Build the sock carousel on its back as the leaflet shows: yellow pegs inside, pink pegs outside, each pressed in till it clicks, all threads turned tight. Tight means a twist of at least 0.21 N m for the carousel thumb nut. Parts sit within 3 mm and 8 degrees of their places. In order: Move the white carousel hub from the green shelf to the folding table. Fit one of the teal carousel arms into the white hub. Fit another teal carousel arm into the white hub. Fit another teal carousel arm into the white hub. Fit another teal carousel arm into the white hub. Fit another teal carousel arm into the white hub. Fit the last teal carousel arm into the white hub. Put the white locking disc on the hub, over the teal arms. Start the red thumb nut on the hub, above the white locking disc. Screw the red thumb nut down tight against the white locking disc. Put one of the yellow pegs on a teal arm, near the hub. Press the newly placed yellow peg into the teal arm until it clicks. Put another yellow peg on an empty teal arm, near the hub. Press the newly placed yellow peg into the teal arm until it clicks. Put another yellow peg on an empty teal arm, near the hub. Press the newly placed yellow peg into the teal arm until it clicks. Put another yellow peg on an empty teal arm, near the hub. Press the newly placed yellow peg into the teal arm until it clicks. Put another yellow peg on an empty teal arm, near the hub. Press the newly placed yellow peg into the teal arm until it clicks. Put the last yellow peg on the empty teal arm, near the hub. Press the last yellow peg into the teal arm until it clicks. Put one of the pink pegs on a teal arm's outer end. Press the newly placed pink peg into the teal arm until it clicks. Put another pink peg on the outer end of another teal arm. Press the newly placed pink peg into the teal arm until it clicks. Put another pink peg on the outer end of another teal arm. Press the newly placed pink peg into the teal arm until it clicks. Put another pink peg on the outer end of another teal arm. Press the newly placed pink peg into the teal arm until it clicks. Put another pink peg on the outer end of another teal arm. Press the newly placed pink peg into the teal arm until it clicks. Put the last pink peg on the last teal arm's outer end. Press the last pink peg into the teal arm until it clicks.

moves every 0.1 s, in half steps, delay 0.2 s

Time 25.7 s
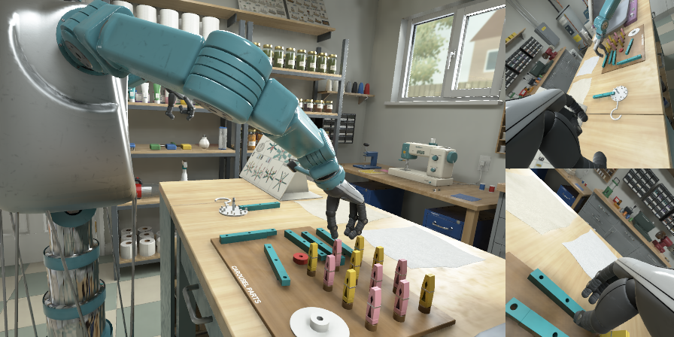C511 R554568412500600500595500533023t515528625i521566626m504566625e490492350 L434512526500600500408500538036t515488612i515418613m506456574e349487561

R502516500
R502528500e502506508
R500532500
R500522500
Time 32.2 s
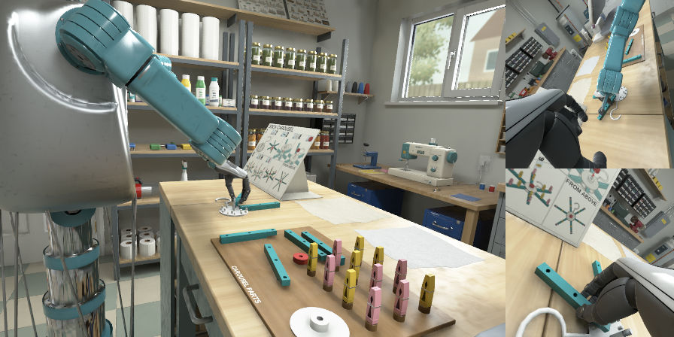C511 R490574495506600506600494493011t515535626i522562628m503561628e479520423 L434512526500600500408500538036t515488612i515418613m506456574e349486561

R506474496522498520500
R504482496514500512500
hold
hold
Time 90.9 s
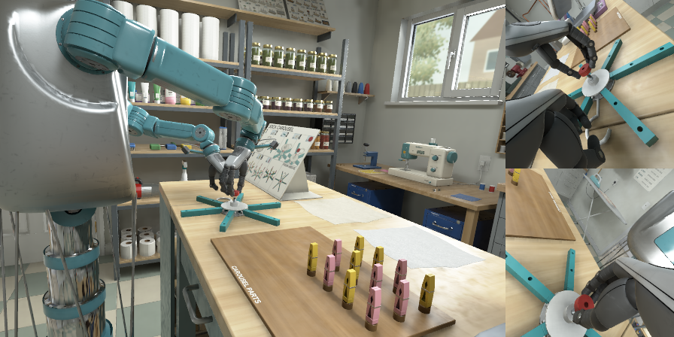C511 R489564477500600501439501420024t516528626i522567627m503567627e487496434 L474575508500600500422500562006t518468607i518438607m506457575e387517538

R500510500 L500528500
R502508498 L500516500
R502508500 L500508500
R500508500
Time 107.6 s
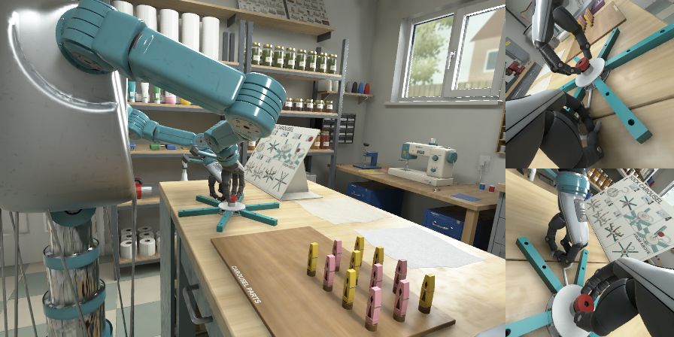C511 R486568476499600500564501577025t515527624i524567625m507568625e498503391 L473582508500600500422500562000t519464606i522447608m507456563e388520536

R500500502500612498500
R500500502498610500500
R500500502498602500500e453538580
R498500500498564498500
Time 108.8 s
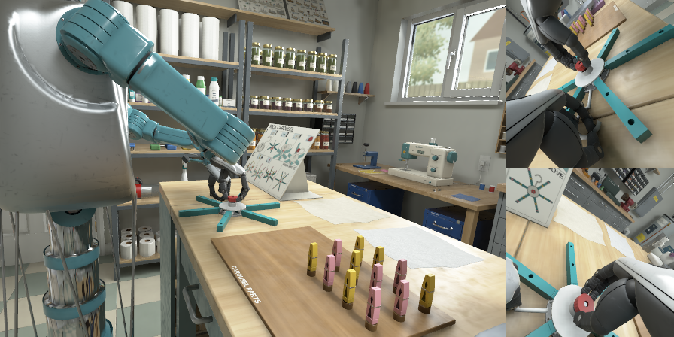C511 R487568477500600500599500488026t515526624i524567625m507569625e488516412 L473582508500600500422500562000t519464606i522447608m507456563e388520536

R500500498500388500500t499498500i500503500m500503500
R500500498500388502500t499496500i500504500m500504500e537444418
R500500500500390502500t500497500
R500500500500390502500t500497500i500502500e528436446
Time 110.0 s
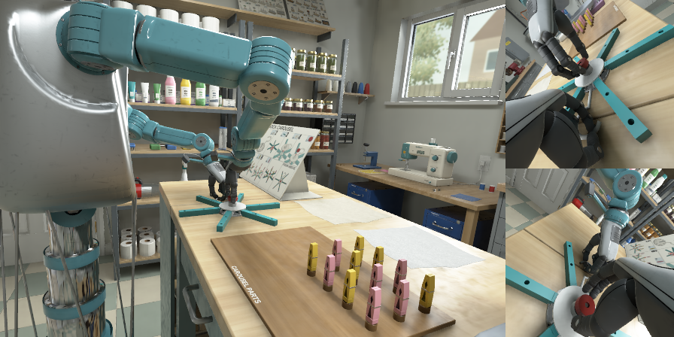C511 R487568477500600499472501596038t515520624i524574625m507574625e504481395 L473582508500600500422500562000t519464606i521447608m507456563e388519537

R498500498500452500500e492550498
R498500500500444500500e488556506 Li500505497
R500502498500422500500
R500500500500400500500
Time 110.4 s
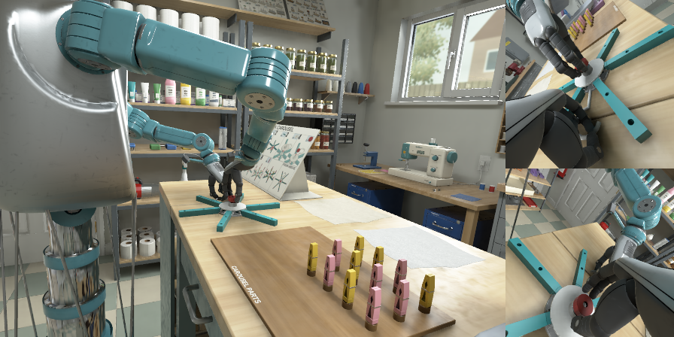C511 R487568477500600499439501579039t515520624i524574625m507574625e502491395 L473582508500600500422500562000t518464606i520447608m507456563e388519537

R500500502500390500500 Lt501498499i500503497
R500500502500390500500 Lm500500501
R500500500500390500500e467498608 Li501503498
R500500500498402498500 Lt501499500m500500502
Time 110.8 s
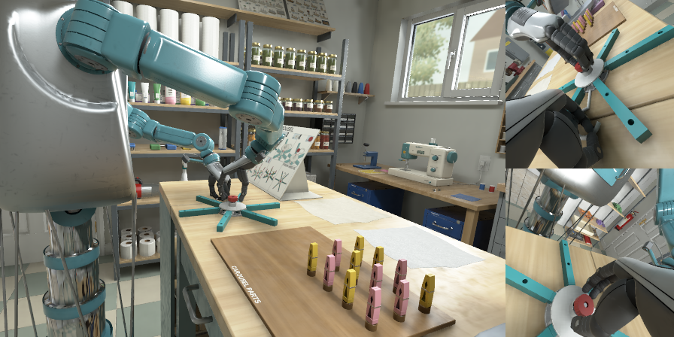C511 R487568477500600501401500514039t515520624i524574625m507574625e498497412 L473582508500600500422500562000t518464606i519447608m507456563e388519537

R502500500498444496500 Lm500500502
R502500500498482496500 Lm500500502
Lt500498500
hold
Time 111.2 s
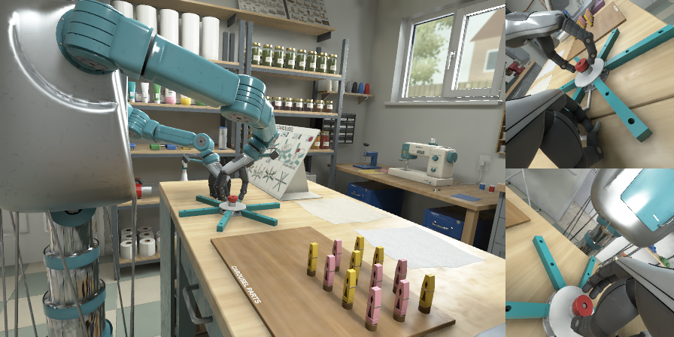C511 R487568477500600500405500469039t515520624i524574625m507574625e493496425 L473582508500600500422500562000t518465606i520447608m507456565e388519537

R502500500500500500500
Rt500501500i500499500m500499500
R500500500500498500500t500506500i500494500m500494500
R500502500t500512500i500488500m500488500
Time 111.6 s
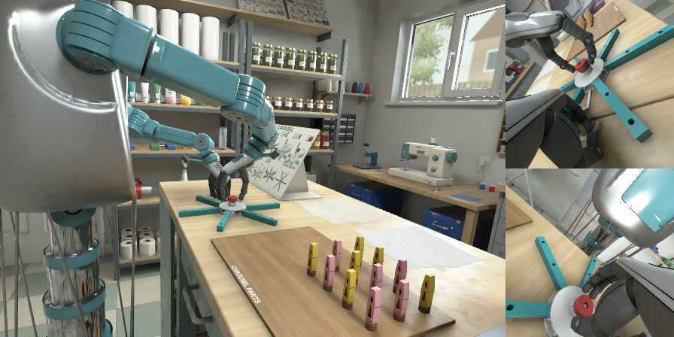C511 R487568477500600500405500469039t515520624i524573625m507574625e493496425 L473582508500600500422500562000t518464606i520447608m507456566e388519537

R502502502500498500500t500501500i499500500m499500500
Rt500503499i499500499m500500499
R500500500t501507498i499500499m500499498
R498500500500504500500t501509498i500495499m500495499
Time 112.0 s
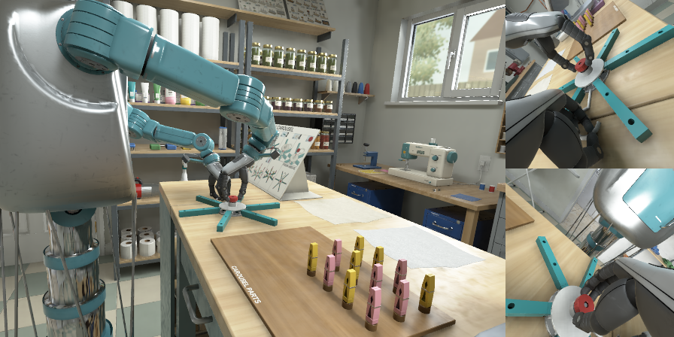C511 R487568477500600500405500468029t515525624i524569625m506570625e492496426 L473582508500600500422500562000t518464606i520447608m507456566e388519537

R500500500500536498500 Lm500500501
R500500500500578498500e531500428
R500500498500602500500t500508498i499496499m500496499
R500500498502610502500e533494394
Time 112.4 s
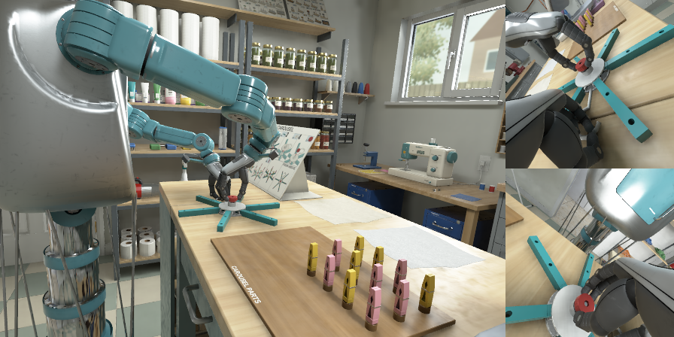C511 R487569477501600500400501495025t515527624i524567625m506568625e496496418 L473582508500600500422500562000t518464606i520447608m507456567e388519537

R500500500502610502500t501509498i499495499
R500500500500608500500
R500500500500592500500e514470438 Lt500497499i500504497m500500498
R500500500502568500500
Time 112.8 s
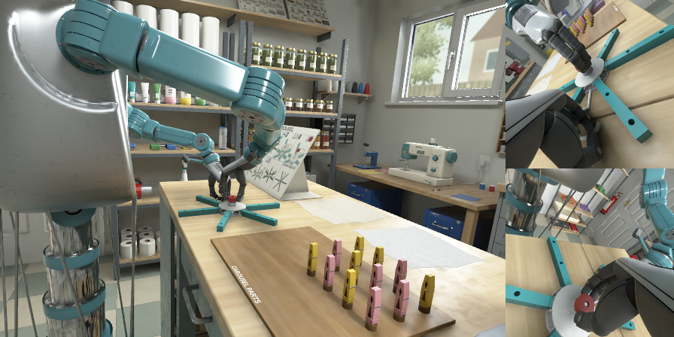C511 R487569477501600499421501561025t515527624i524567625m507568625e501495402 L473582508500600500422500562000t518464606i520447608m507456567e388519537

R500500500502554500500e508466482 Lt500498500i500502498m500500499
R500500500502552502500e508462494
R498500500500550502500 Lm500500501
R496500500500550502500 Li501503498
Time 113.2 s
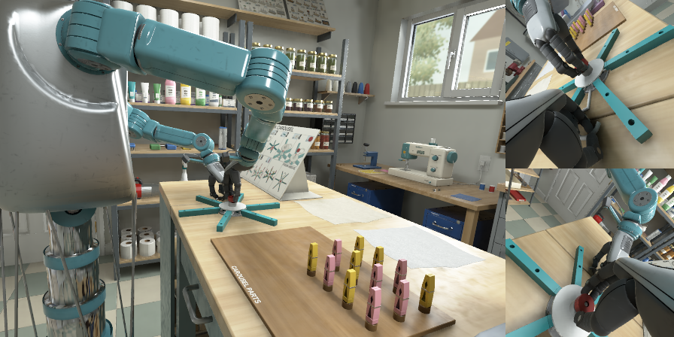C511 R487569477501600500466501594025t515527624i524567625m507568625e504486393 L473582508500600500422500562000t518464606i519446608m507456565e388519537

R498500500500554500500t502507499i499497500 Lt501499500
R500500500500556500500
R502500502500560500500t503509498i499496499m500496499 Lm500500501
R502502502500580500500
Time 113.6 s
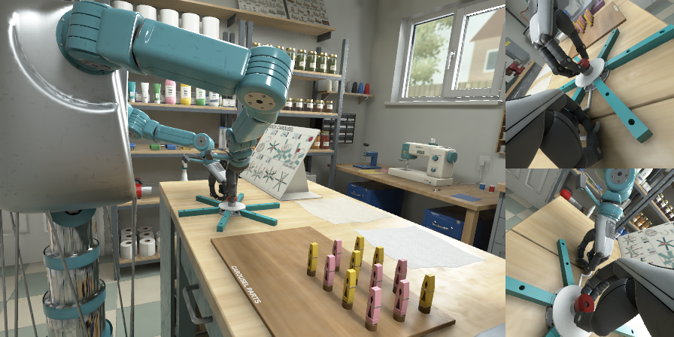C511 R486569476500600499503501600026t515527624i524567625m507568625e503491388 L473582508500600500422500562000t518464606i519447608m507456566e388519537

R502502502500600498500t502510498i499495499m500495499e478564520
R502500502500610498500
R500500504500612500500
R500502502500612500500e465556580
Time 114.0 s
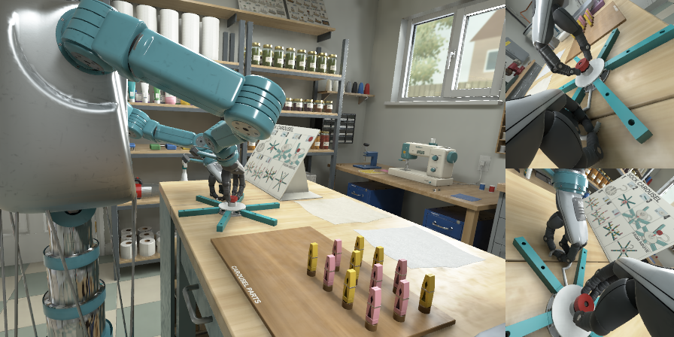C511 R487569477499600499566501575025t516527624i524567625m507567625e498504392 L473582508500600500422500562000t518464606i519447607m507456567e388519537

R500502502500610498500
R500500502498610498500
R500500500498600500500e453536578
R498502500498560500500
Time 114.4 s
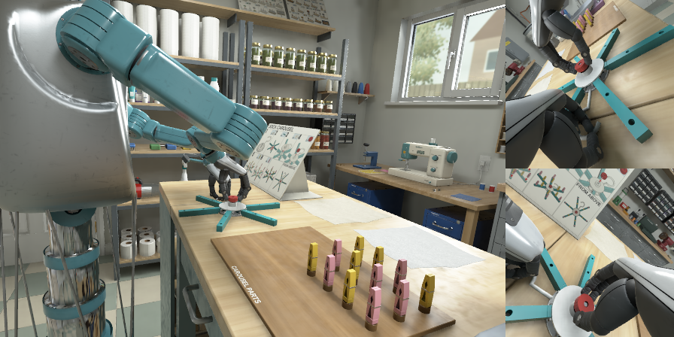C511 R487568477499600501600501503025t515527624i524567625m507567625e489516408 L473582508500600500422500562000t518464606i519447607m507456567e388519537

R498500500498522500500
hold
hold
Rt501506499i500497499m500497499
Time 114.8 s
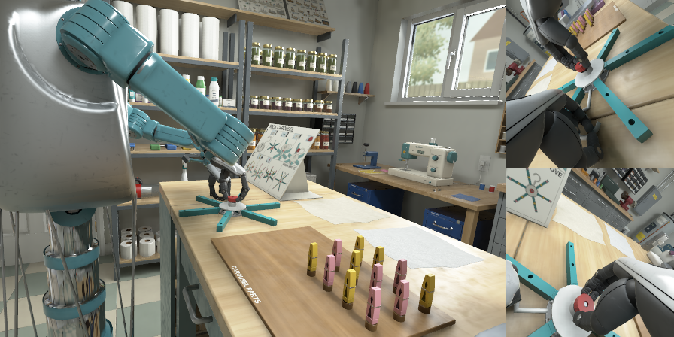C511 R487569477500600501597501475025t516527624i524567625m507567625e485518414 L473582508500600500422500562000t518464606i519447607m507456567e388519537

R500500502500494500500t500502500i500499500m500499500
R500500502500456500500t500499500i500501500m500501500
R500502500500412500500t500499500i500502500m500502500
R502500498500392500500t500498500i500502500m500502500e551452420 Lt500498499
R502500498500390500500t500497500i500503500m500502500
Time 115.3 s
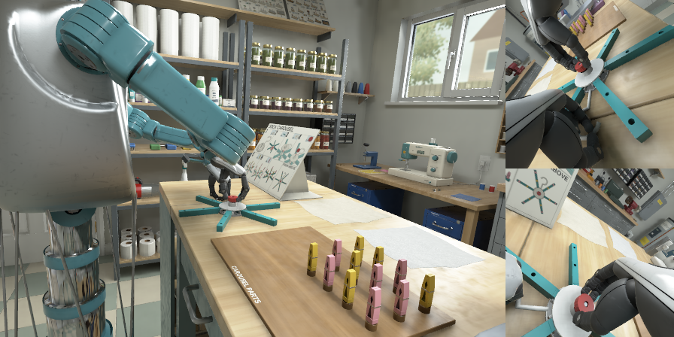C511 R487569477500600500600500498027t516526625i524568626m507569625e490515408 L473582508500600500422500562000t518465606i520447607m507456567e388519537

R500500498500390500500t500494500i500505500m500505500
R500500498500390502500t500495500m500504500e531442428 Lt500498500
R500500498500390502500
R502500500500394502500e526430470
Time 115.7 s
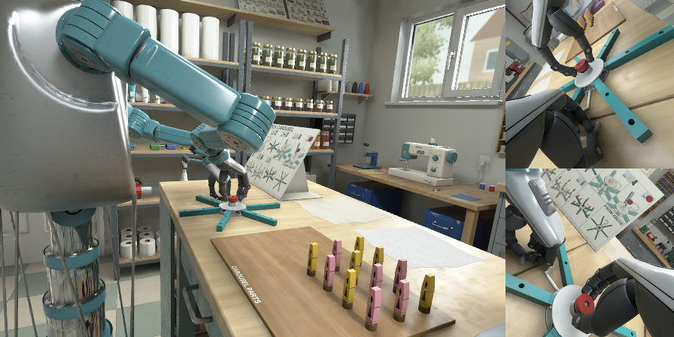C511 R487569477500600499577500564033t516523625i524571626m507571625e497507395 L473582508500600500422500562000t518465606i520447607m507456567e388519537

R502498500502412502500
R504496502502434502500
R502500500500444502500
R502500500500446502500
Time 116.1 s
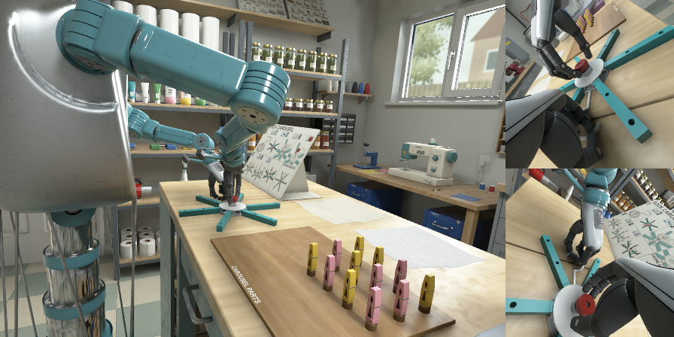C511 R486569477501600499506501600039t516520625i524574626m507574625e503490389 L473582508500600500422500562000t518465606i520447607m507456567e388519537

R504498502500450500500
R506498502500452500500e500498516
R502500500500452500500e494538498
R498500500500452502500e490552496
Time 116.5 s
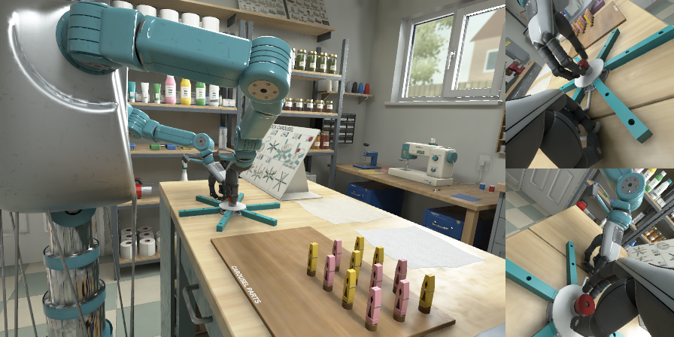C511 R487569477501600499468501595039t516520625i524574626m507574625e504483395 L473582508500600500422500562000t518465606i520447607m507456567e388519537

R500500500500440500500e486554512 Lm500500499
R500502500500416500500
R498502498500398500500
R498500500500390500500 Lm500500501
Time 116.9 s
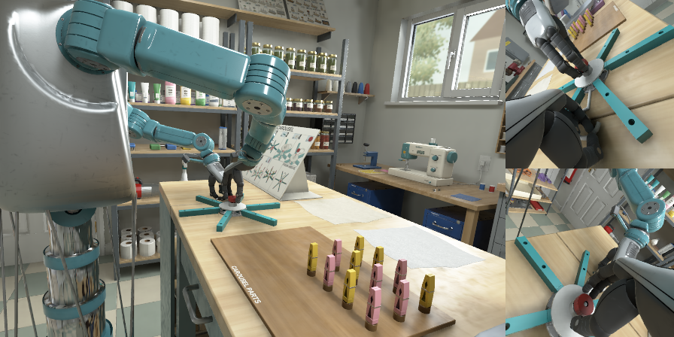C511 R487569477501600499431501573039t516520625i524574626m507574625e501494398 L473582508500600500422500562000t518465606i520447607m507456566e388519537

R500500500500388500500e473502608
R502500502500390498500 Lt500497499i500504498m500500499
R502498502498410498500 Lt500496499m500500498
R502500500498452498500 Lt501496498m500500497
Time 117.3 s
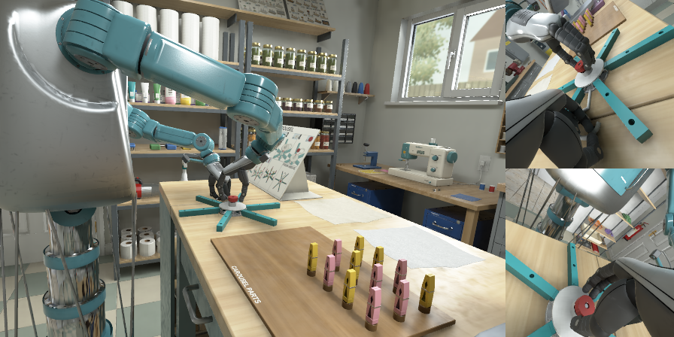C511 R487569477499600501400499501039t516520625i524574626m507574625e495496419 L473582508500600500422500562000t518465606i519447607m507456567e388519537

Lt501495498i501505497
hold
Lm500499499
hold
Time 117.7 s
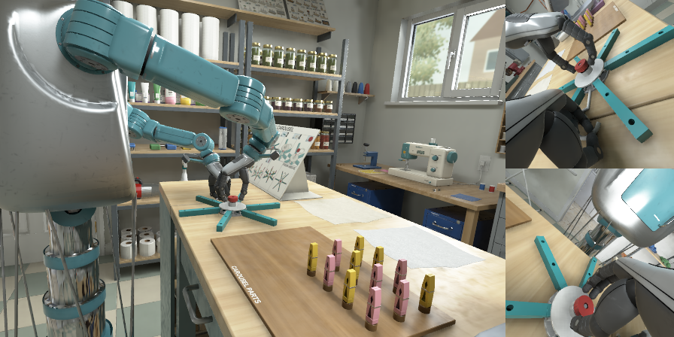C511 R487569477499600500405500470039t516520625i524574626m507574625e493496425 L473582508500600500422500562000t518464606i519447607m507456564e388519537

R500500500t499504500i500497500m500497500
Rt499509500i500492500m500492500
R502500500500498500500t500506500i500493500m500494500
Rt500505499i500498499m500498499
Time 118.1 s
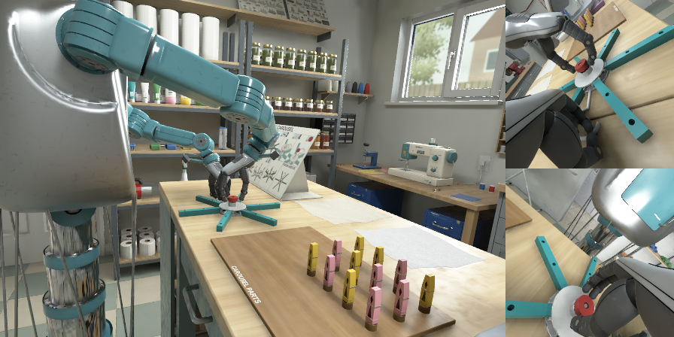C511 R487569477500600500405500470036t515521625i524572626m507573626e493496425 L473582508500600500422500562000t518464606i519447608m507455563e388519537

R500500502t501507498i499499499m500499498
Rt501509497i499498499m500497498
R500500500500506500500
R498500500500542498500t500508498i500496499m500495499
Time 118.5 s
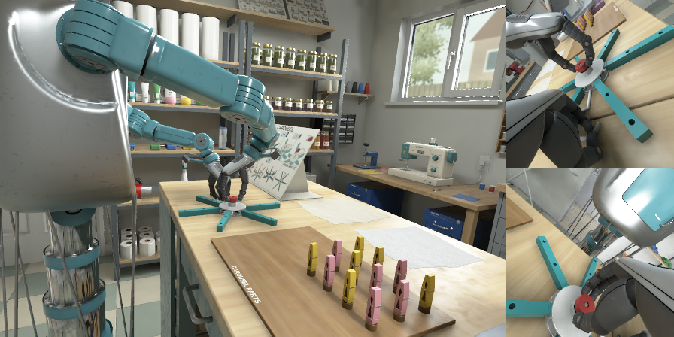C511 R487569477500600500405500469027t515526624i524568625m507569625e493496425 L473582508500600500422500562000t518464606i519447607m507455563e388519537

R498500500500584498500t500507499e535498420
R500498498500606500500
R500498500500610502500e529494394
R500500500502608502500t501509498i499496500
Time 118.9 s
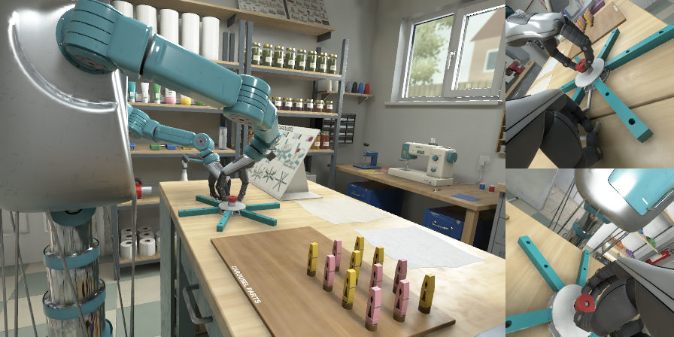C511 R487569477501600499401502510026t515527624i524567625m507569625e498496411 L473582508500600500422500562000t518464606i519447607m507455563e388519537

R500500500502606500500e517478414 Lt501497499i501504498m500500499
R500500500502588500500e514464444 Lt500499500i500503499m500501500
R498500500502564502500 Lt501498499i501503498m500501501
R500500500500552502500 Lt500498500m500501502
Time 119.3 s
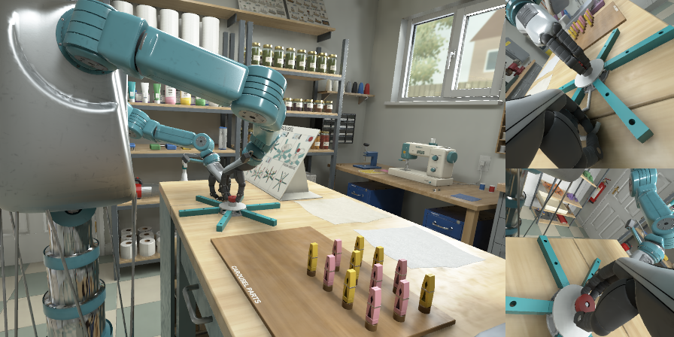C511 R487569477501600499437502578026t515527624i524567625m507568625e502491394 L473582508500600500422500562000t518464606i519447608m507455563e388519537

R500500500500550500500t501508499i500497499e508464496 Lm500500502
R498500500500550500500t501506499i500498499 Lt500498499m500500502
R496500500500552502500 Lt500497499i500504498
R498500500500554502500m499496499 Lm500500499
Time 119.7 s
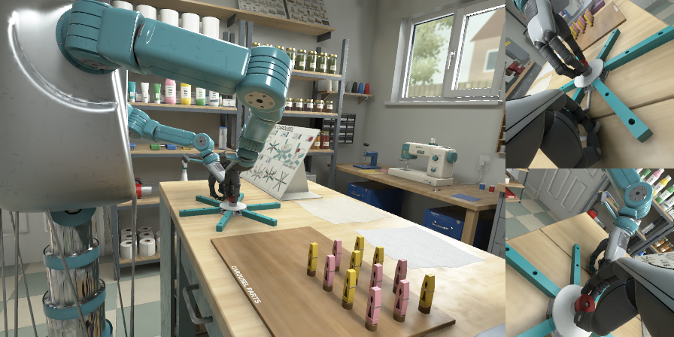C511 R487569477501600499472501596026t514527624i524567625m507569625e504485392 L473582508500600500422500562000t518464606i520447607m507456565e388519537

R502500500500556500500 Lt501496498i501505497
R502500502500566498500t502508498i499497499 Lt501496499i501504497m500499498
R502500502500588498500t502509498i499496499m500495499 Lt501498500i501503498m500500499
R502500502502606500500e476564526 Lm500500501
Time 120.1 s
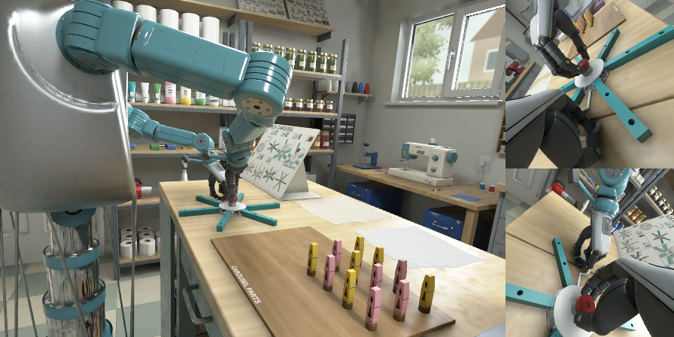C511 R486569477499600499512501599026t514527624i524567625m506569625e501495388 L473582508500600500422500562000t518464606i519447608m507455564e388519537

R502500502502610500500 Lm500501502
R502500502500610498500 Li500503498
R502500502498612498500e465554584
R500500502498612498500 Lt500498499i500504498
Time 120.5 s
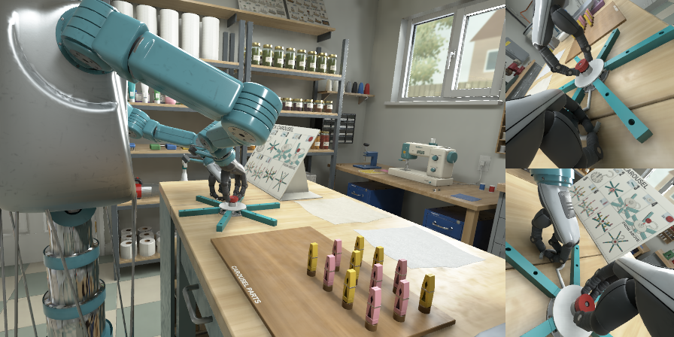C511 R487569477499600500577501563025t515527624i524567625m506569625e495509396 L473582508500600500422500562000t518464606i520447608m507456565e388519537

R500500502498610500500e451542586 Lt500497499
R500500500498588500500 Li501505497m500499499
R498500498498546498500 Lm500499498
Rt500507498i499497499
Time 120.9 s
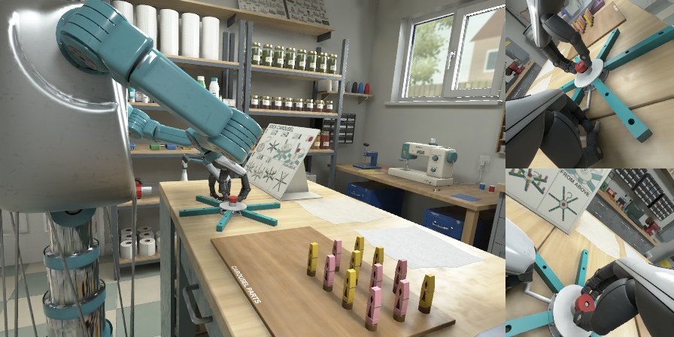C511 R487569477499600501599501488025t515527624i524567625m506568625e486517413 L473582508500600500422500562000t518464606i519446608m507456565e388519537

Ri499497500m500497499 Lt501496499
Rt500508498 Lt501496498i501506496m500500499
R500500500500500500500t500505499i500498499m500498499
Rt500501500i500500499m500499500
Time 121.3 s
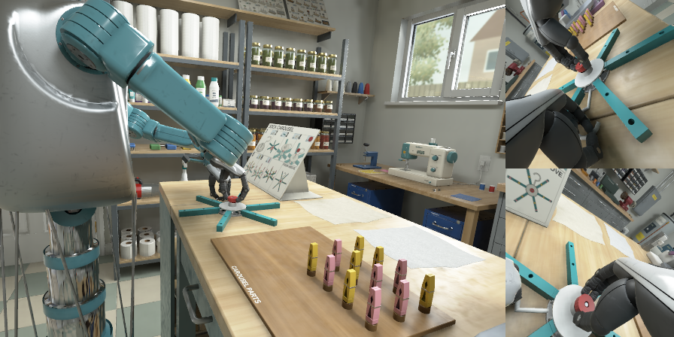C511 R487569477500600500597500476026t515527624i524567625m506568625e485518414 L473582507500600500422500562000t518464606i519446608m507455563e388519537

R502500500500480500500t500499500i500501500m500501500
R502500502500436500500t500499500i500502500m500502500
R502500500500402500500t500498500i500502500m500503500e549460430
R500500498500392502500t500497500i500503500m500503500 Lt500496499
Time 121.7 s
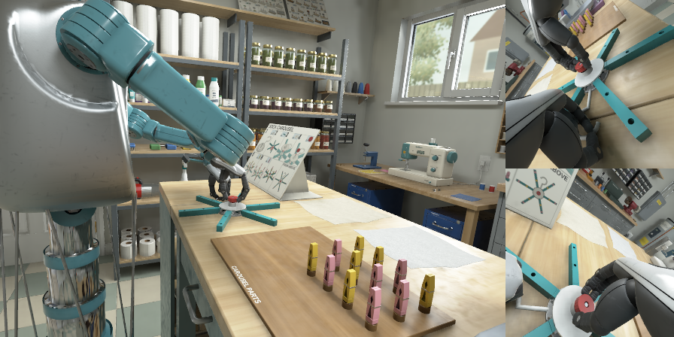C511 R487569477500600500600500496029t516525624i524568625m506569625e488516410 L473582508500600500422500562000t518464606i519447607m507455563e388519537

R500500498500390502500t500495500i500504500m500504500e543446418 Lt500497499i501505497
R498500500500390500500
R498500498500390500500i500503500 Lt500499500i500503498m500500501
R498500498500388502500e526434452 Lm500501502
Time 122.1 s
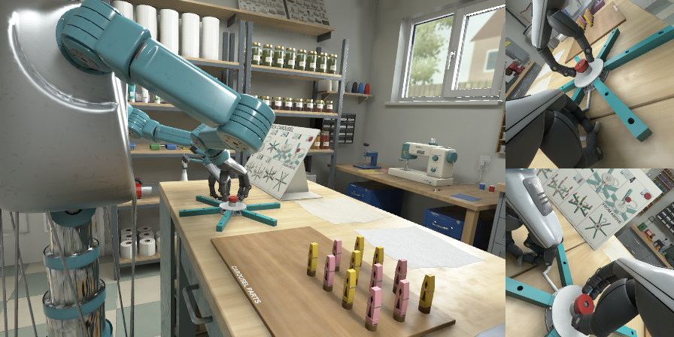C511 R487569477500600499572500569037t516521624i524572625m506573625e497506394 L473582508500600500422500562000t518464606i519447607m507455563e388519537

R500498498500398504500 Lm500501503
R502496500502420502500
R502498502502436502500
R500500500500442502500
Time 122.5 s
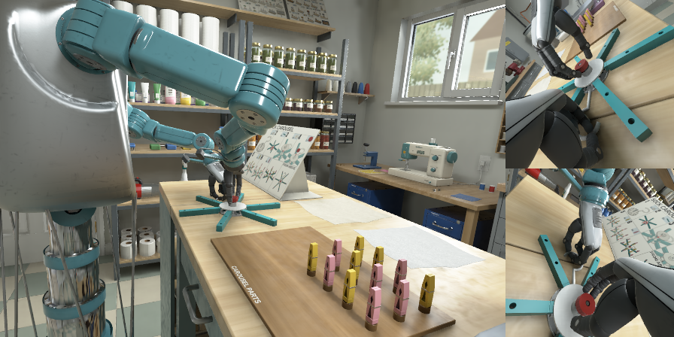C511 R487569477500600499508501600039t516520624i524574625m506574625e502493388 L473582508500600500422500562000t518465606i519447607m507456566e388519537

R502500502500446502500
R504498502500450500500
R504498502500452500500e498516506
R500500500500452500500e492548496
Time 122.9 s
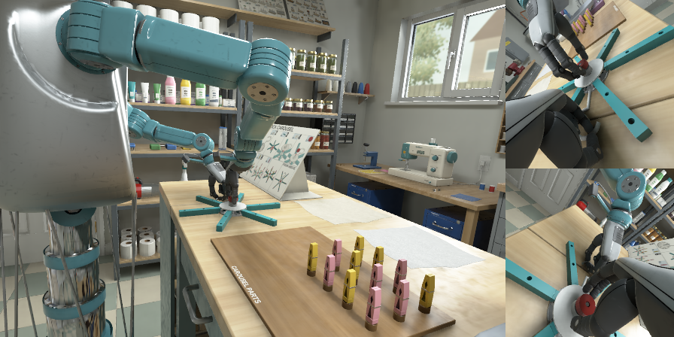C511 R487569477500600499468501595039t516520624i524574625m506574625e504483395 L473582508500600500422500562000t518465606i519447607m507456566e388519537

R498502498500446500500e488556502
R500500500500424500500 Lt500498500i501503498
R500500500500402502500
R500500502500392502500 Lm500500501
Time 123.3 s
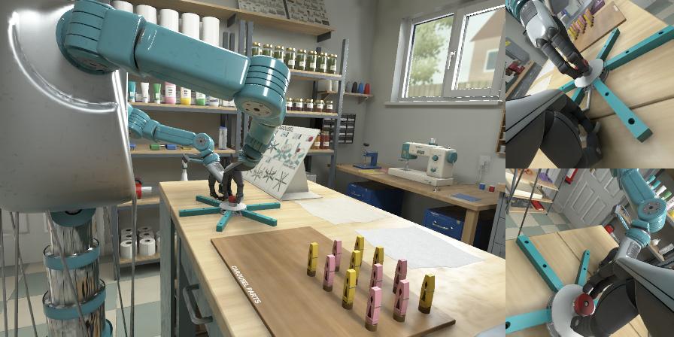C511 R487569477501600499430501572039t516520624i524574625m506574625e502493397 L473582508500600500422500562000t518465606i519447607m507456566e388519537

R498500500500390500500
R500500500500390498500e467498608
R502500500500400498500 Lt500497499i500504498m500500499
R502500500498440498500 Lt500498499i500503498
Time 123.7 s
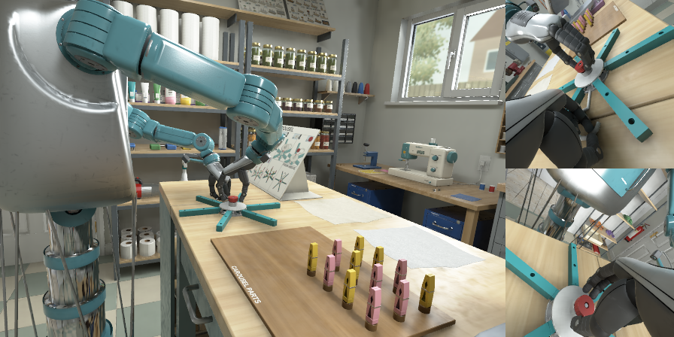C511 R487569477499600501400499499039t516520624i524574625m506574625e496497417 L473582508500600500422500562000t518465606i519447607m507456567e388519537

R502500500498478498500 Lt500498500
hold
Lt501497499i501504498
Lm500499499
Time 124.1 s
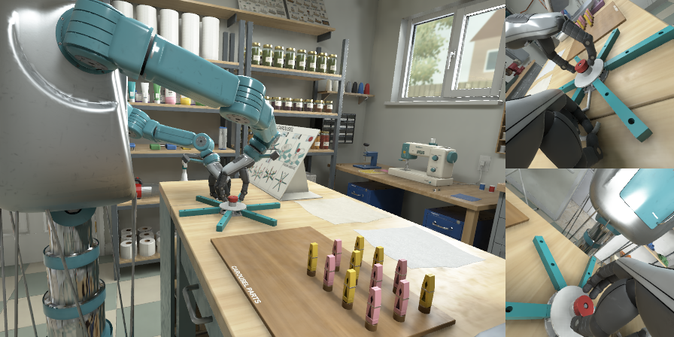C511 R487569477499600500404499472039t516520624i524574625m506574625e493496425 L473582508500600500422500562000t518465606i519447607m507456566e388519537

Rt500501500i500501501m500499500 Lt501496498i501505497m500499498
Rt500507500i500495501m500494500 Lt500495498i501506497
R500500500500498498500t500512500i500489500m500488500 Lm500500498
Rt500505500i500493500m500495500 Lt500497499i500504498
Rt500503499i500499499m500500499 Lt501496499i501504497
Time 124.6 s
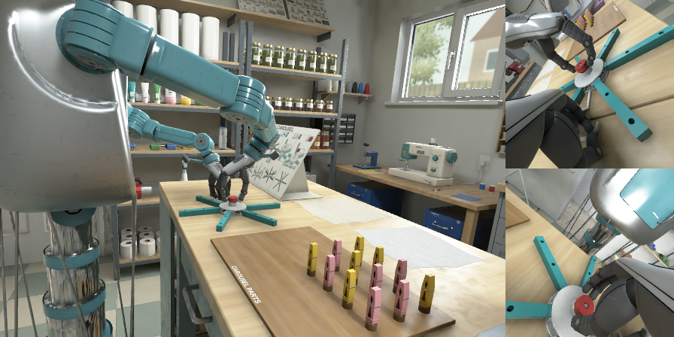C511 R487569477500600500404500472029t516525625i524569626m506569626e493496425 L473582508500600500422500562000t518464606i519447607m507455564e388519537

Rt500507498i499501499m500499498 Li501505497
R502502500500502500500t500510497i499499499m500497498 Lt501495498
R500500500500530500500t500505499i500499500m500498499
R500500500500574500500i500497500m500496499e531500432
R500500498500600500500t500504499
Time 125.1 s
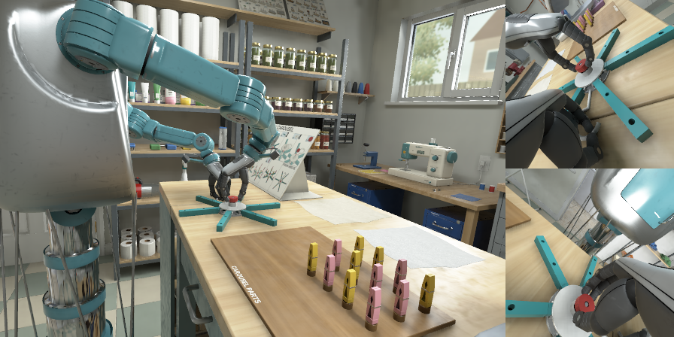C511 R487569477501600500403501475026t516527624i523568625m507569625e494496422 L473582508500600500422500562000t518465606i519447607m507455563e388519537

R500500498500608500500t500505499
R500500500502608502500t501507499m499495499e523490398
R500500500502606500500t502508498i499497499 Lt500496499
R500500500502594500500t502509498e514468436 Lt500497499i500503498
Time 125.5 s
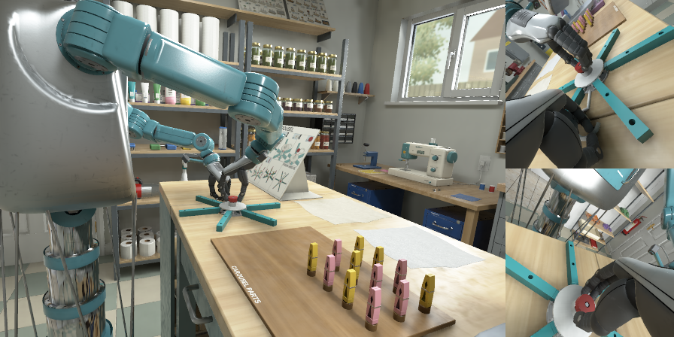C511 R487569477501600499411502545026t515527624i524567625m507569625e501495402 L473582508500600500422500562000t518464606i519447607m507455563e388519537

R498500500502572502500i499496499m500493498 Lt500498500m500500501
R498500500502556502500t501509498i500496499 Lm500500502
R500500500500552500500e508464494 Lm500500503
R498500500500552500500t501506499i500498500m500495499 Li501503498
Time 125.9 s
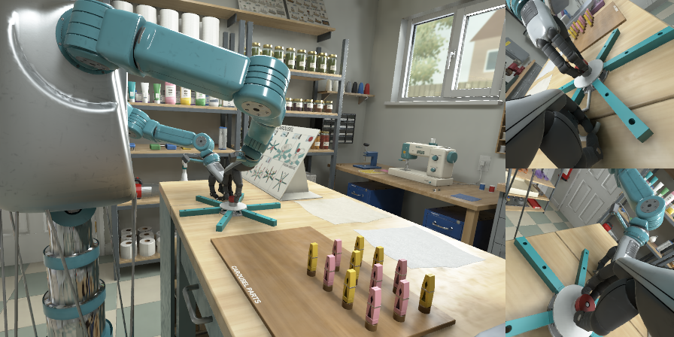C511 R487569477500600499454501589025t515528624i523567625m506568625e503489392 L473582508500600500422500562000t517465606i519447608m507455563e388519537

R496500500500552502500i499497500 Lt501497499i501504498m500500501
R498502500500556502500i499498500 Li501505497m500500499
R502500500500558500500 Lt501496498m500500498
R502502500500568498500t501508498i500497499 Lt500495498i501506496
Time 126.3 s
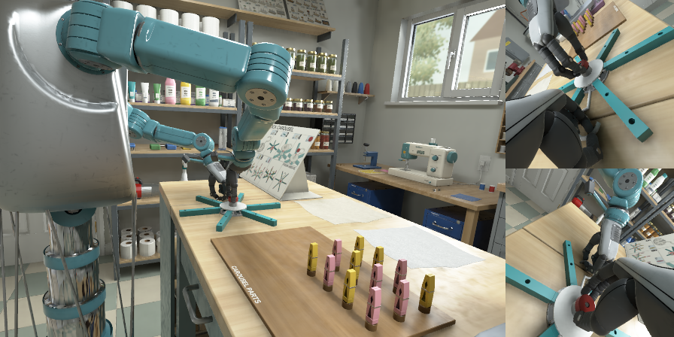C511 R486569477499600499491501600025t515527624i524567625m506568625e503490389 L473582508500600500422500562000t518464606i519447608m507455566e388519537

R502502500500588498500t501509498i500496499m500494498e480560504 Lm500500498
R502500502500604500500
R502502502500610500500
R502502502500612498500t501509498e471558570
